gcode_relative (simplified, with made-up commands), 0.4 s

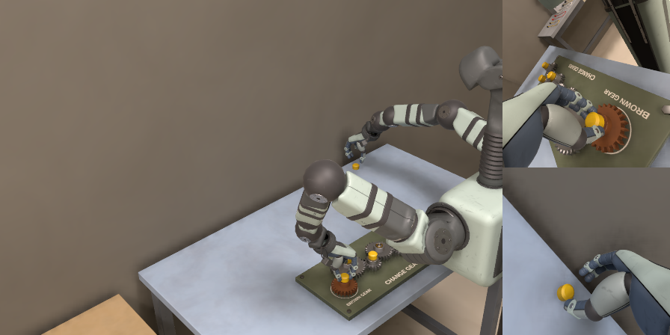R 724 -271 46, 0 0 -100, 100 0 0, 39, tips 13 14 104, 20 65 105, 5 65 105, -8 34 55. L 302 232 63, -8 4 -100, 25 97 2, 17, tips 12 -23 104, 19 -52 106, 5 -53 105, -8 -36 47. Base. Camera -586 1196 1209, 68 -52 -52, -63 -77 -6

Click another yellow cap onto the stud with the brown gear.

T1 G91 G1 X-0.3 Y-0.6 Z-12.8 A0.0 B0.0 C0.0 S30.8
T1 M100 (thumb) 0.2 4.4 0.0
T1 M100 (index) -0.3 -4.9 0.0
T1 M100 (middle) 0.0 -4.9 0.0
T2 G91 G1 X-0.1 Y0.0 Z-0.6 A0.0 B0.0 C0.0 S3.1
T2 M100 (thumb) -1.5 22.8 9.4
T2 M100 (index) 2.4 -14.6 5.8
T2 M100 (middle) 0.3 -9.4 4.3
